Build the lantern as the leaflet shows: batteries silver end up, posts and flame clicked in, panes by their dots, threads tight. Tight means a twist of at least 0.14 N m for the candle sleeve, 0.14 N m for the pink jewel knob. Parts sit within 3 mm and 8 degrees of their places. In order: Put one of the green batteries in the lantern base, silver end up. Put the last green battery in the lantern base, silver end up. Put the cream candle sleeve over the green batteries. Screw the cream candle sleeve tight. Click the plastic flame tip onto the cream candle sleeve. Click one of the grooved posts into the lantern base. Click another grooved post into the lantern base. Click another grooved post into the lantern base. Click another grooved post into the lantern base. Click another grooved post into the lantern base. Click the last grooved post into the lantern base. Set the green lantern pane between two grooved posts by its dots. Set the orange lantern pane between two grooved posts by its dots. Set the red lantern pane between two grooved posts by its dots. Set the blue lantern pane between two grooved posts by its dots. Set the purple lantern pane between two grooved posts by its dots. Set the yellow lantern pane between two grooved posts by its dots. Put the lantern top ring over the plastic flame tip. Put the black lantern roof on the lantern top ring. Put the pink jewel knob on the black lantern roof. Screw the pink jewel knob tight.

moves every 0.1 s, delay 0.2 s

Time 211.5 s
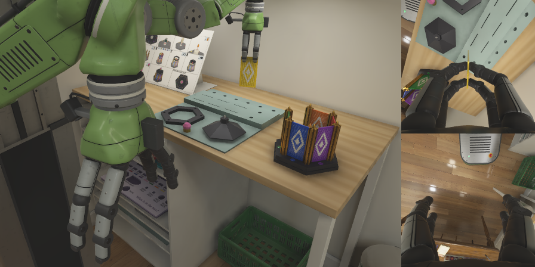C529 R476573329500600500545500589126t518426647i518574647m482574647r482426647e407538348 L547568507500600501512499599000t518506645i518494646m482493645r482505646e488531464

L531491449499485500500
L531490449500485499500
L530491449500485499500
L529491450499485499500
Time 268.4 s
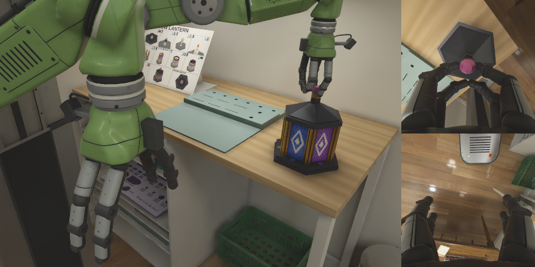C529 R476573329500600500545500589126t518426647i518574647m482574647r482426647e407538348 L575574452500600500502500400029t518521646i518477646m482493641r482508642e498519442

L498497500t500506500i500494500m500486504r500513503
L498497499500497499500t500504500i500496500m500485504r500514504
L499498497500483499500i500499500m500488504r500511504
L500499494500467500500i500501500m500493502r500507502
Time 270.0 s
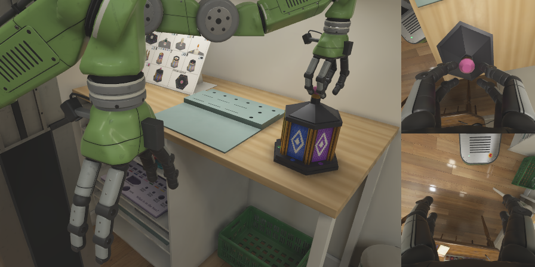C529 R476573329500600500545500589126t518426647i518574647m482574647r482426647e407538348 L583574450500600500560500580038t518527646i518473647m482474646r482526646e508528442

L500499508500443499500
L498499508500444500500
L497499508500447500500
L496499506500455499500
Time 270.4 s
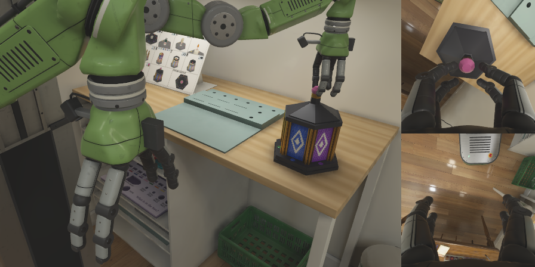C529 R476573329500600500545500589126t518426647i518574647m482574647r482426647e407538348 L583574453500600500489500599038t518527646i518473647m482474646r482526646e510532444

L496499503500473499500
L497499501500490500500
hold
hold
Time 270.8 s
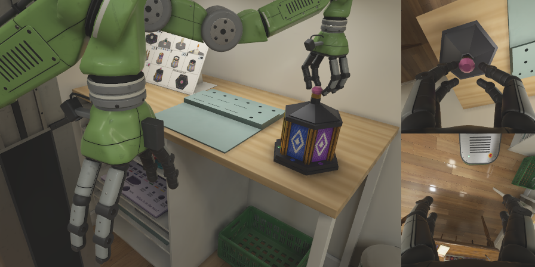C529 R476573329500600500545500589126t518426647i518574647m482574647r482426647e407538348 L582574455500600500448500585038t518527646i518473647m482474646r482526646e509534444

L499499498500499500500
L500499498500497500500t500498500i500503500m500502500r500498500
L499499499500497500500t500493500i500508500m500507500r500492500
Lt500489500i500512500m500511500r500489500
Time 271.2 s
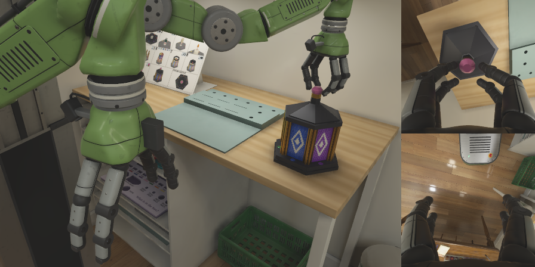C529 R476573329500600500545500589126t518426647i518574647m482574647r482426647e407538348 L583574455500600500446500584037t518526646i518474647m482474646r482526646e510534444

Lt500489500i500511500m500511500r500489500
Lt500493497i500513495m500511496r500489496
Lt500480490i500532483m500526486r500474486
Lt500469481i500547468m500537474r500463473
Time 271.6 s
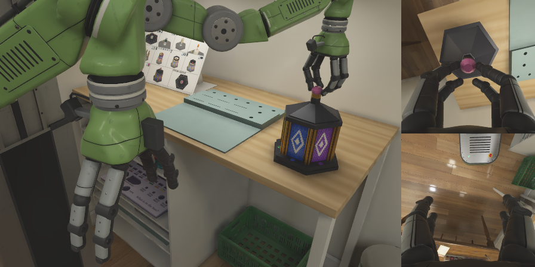C529 R476573329500600500545500589126t518426647i518574647m482574647r482426647e407538348 L583574455500600500445500584025t518520647i518480647m482489644r482511644e510534444

Lt500467480
L499498499t500464480i500548468m500531479r500469478
Li500549467
hold
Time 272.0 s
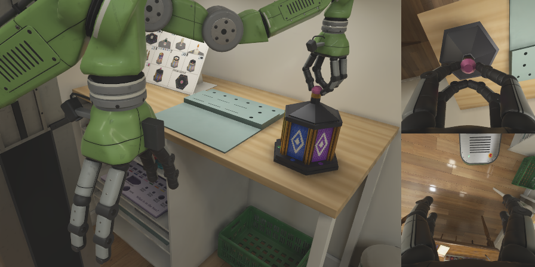C529 R476573329500600500545500589126t518426647i518574647m482574647r482426647e407538348 L583574455500600500445500584023t518519645i518480646m482495640r482505640e510534444

L498499500
L498500500
hold
L499500499
hold
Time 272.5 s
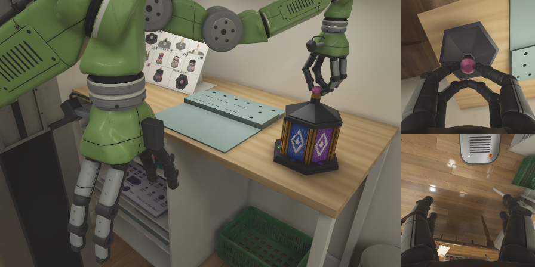C529 R476573329500600500545500589126t518426647i518574647m482574647r482426647e407538348 L583574455500600500445500584023t518519645i518481646m482496641r482505641e510534444

hold
L500500497500517500500
L501500495500535500500
L501500493500547500500
L500500491500554500500
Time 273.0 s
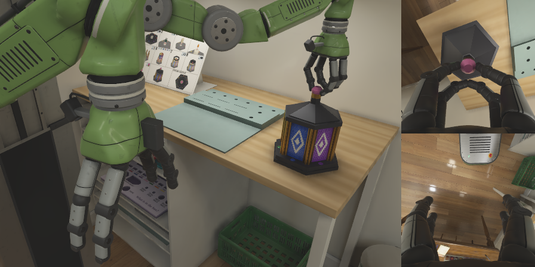C529 R476573329500600500545500589126t518426647i518574647m482574647r482426647e407538348 L583574454500600500467500595023t518519645i518480646m482496641r482505641e510533444

L498500490501557500500
L496500491500558499500e494491495
L495500492500558500500
L493500493500558500500
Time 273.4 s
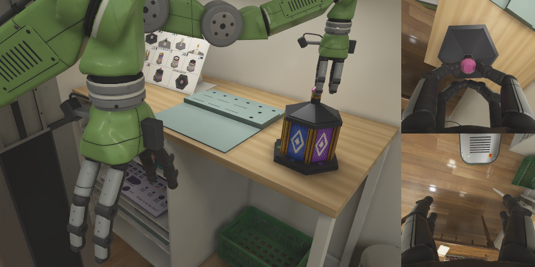C529 R476573329500600500545500589126t518426647i518574647m482574647r482426647e407538348 L583574449500600500558500582023t518519645i518480646m482496641r482505641e509530442

L492500494500558500500
L491500496500558500500
L490501498500557500500
L490500500500558500500
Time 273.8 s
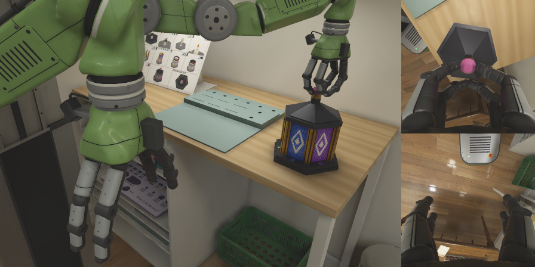C529 R476573329500600500545500589126t518426647i518574647m482574647r482426647e407538348 L580574447500600500600500509023t518519645i518480646m482496641r482505641e505527441

L490500502500558500500
L491501503499556500500
L493500505500553500500
L494500505500546500500
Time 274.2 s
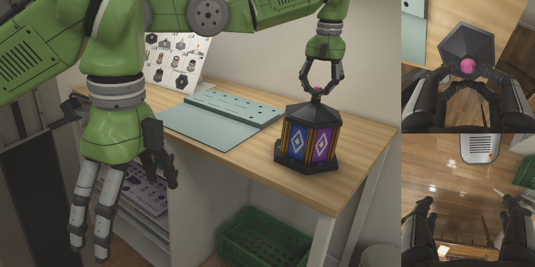C529 R476573329500600500545500589126t518426647i518574647m482574647r482426647e407538348 L576574448500600500573500432023t518519645i518480646m482496641r482505641e500524441

L497501503500528500500
L499501501
hold
hold
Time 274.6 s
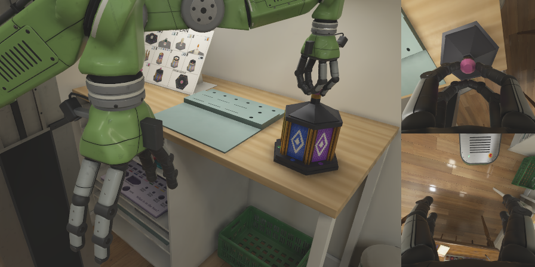C529 R476573329500600500545500589126t518426647i518574647m482574647r482426647e407538348 L575574450501600500546500411023t519519645i518480646m482496641r482505641e499522441

L500499500t500482493i500529488m500517491r500482491
Lt500501500i500501500m500501500r500499500
L500498500i500499500m500499500r500501500
L500497500t500501500i500499500
Lt500501499i500500499m500499499r500501499
Lt500503500i500499500m500498500r500502500
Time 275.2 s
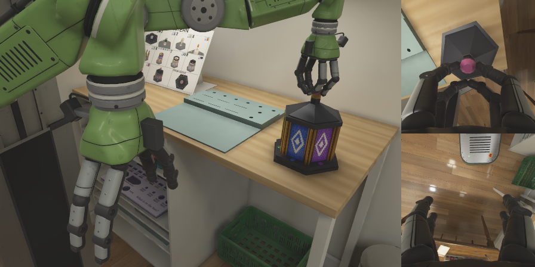C529 R476573329500600500545500589126t518426647i518574647m482574647r482426647e407538348 L575574450500600500546500411028t519521646i518477647m482493642r482507642e499522441

Lt500506500i500496499m500488502r500512502
Lt500505501m500485504r500514504
Lt500502501i500498500m500486504r500514504
Lt499503501i500497500m500488503r500512503
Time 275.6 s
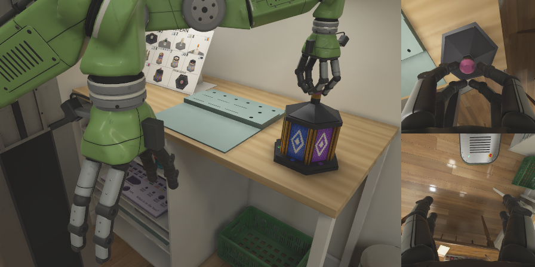C529 R476573329500600500545500589126t518426647i518574647m482574647r482426647e407538348 L575574450500600500546500411036t519526646i518474646m482484643r482516644e499522441

Lt499508500i500492500m500486501r500514501
Lt500511500i500489500m500486501r500514501
Lt500509500
Lm500494500
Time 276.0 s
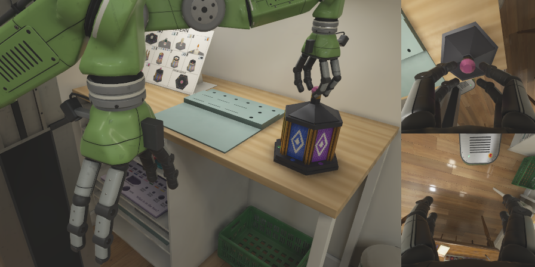C529 R476573329500600500545500589126t518426647i518574647m482574647r482426647e407538348 L575574450500600500546500411047t518531646i518469646m482470646r482530646e499522441

hold
L498493499
L498480499
L495468499
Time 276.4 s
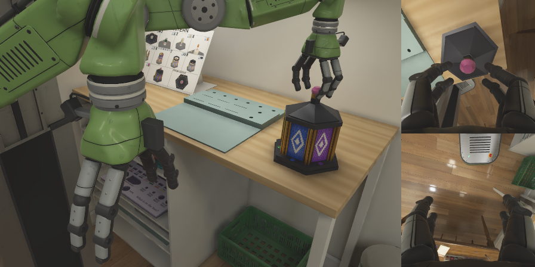C529 R476573329500600500545500589126t518426647i518574647m482574647r482426647e407538348 L575573450500600500546500411060t518538647i518462646m482462646r482537647e499522441

L489462499
L483464499e492484499
L481471499e491492499
L484481499e493495499
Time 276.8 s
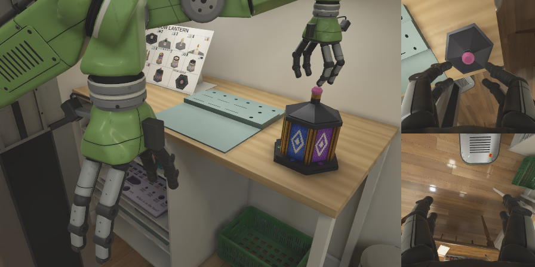C529 R476573329500600500545500589126t518426647i518574647m482574647r482426647e407538348 L573560449501600500546500411060t518538647i518462646m482462646r482537647e496515441

L491491499e497497500
hold
hold
hold
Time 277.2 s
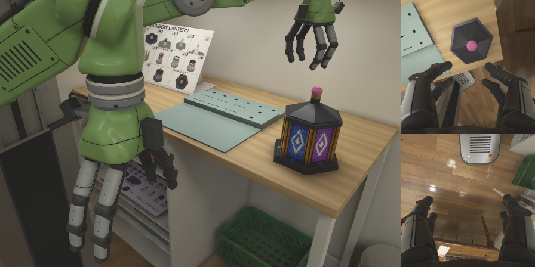C529 R476573329500600500545500589126t518426647i518574647m482574647r482426647e407538348 L567553449501600500546500411060t518538647i518462646m482462646r482537647e494514441

hold
hold
L497499500
hold
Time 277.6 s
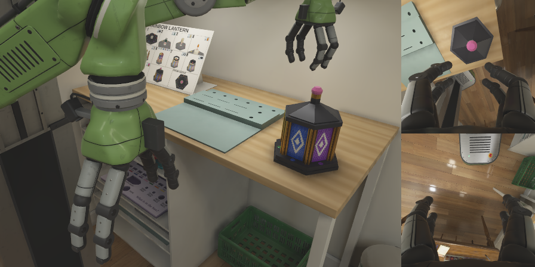C529 R476573329500600500545500589126t518426647i518574647m482574647r482426647e407538348 L568554449500600500546500411060t518538647i518462646m482462646r482537647e494514441

hold
L499500500
hold
hold
